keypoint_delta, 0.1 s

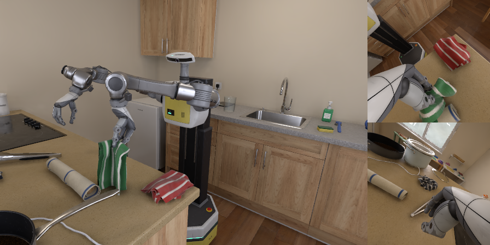R -569 326 1044, 3 100 -4, -68 0 -74, 21, tips 15 32 134, 25 70 135, 6 69 136, -12 70 131. L -241 323 767, -34 82 -46, -50 -57 -65, 1, tips 17 -41 134, 24 -58 136, 7 -59 135, -11 -52 131. Base. Camera 1400, 1 28 96, 100 -4 0

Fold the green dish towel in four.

R500499500500501501500501501t500499501i500501500m500500500r500500500 L509512511503506506499500501t501487495i498509497m500505498r500499500 B500500500
